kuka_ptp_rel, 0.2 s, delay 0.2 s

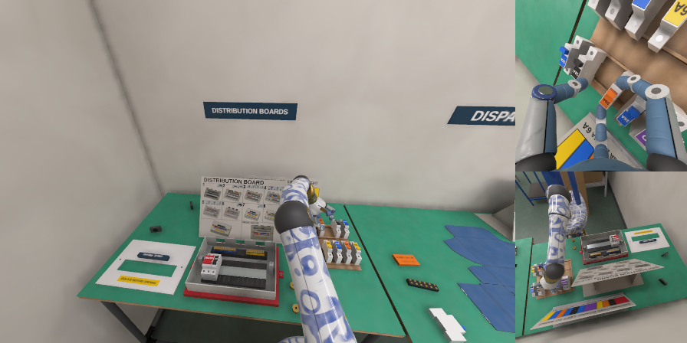R joints -22 56 -40 67 -1 61 -92, 649 -119 90, 1 -54 -84, 0 84 -54, 51, tips 0 -31 146, 30 17 147, -30 17 146. Torso joints 522. Base. Camera 30 158 720, 86 6 -51, 7 -100 0

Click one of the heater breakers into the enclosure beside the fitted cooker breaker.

PTP_REL {A1 0.00, A2 -1.23, A3 -0.17, A4 -0.14, A5 -0.40, A6 1.05, A7 -0.53}
GRIP(27.3)
SET_thumb({thumb_x 0.0, thumb_y 3.8, thumb_z -1.1})
SET_index({index_x -4.2, index_y -2.9, index_z -1.2})
SET_middle({middle_x 5.0, middle_y -3.6, middle_z -1.3})
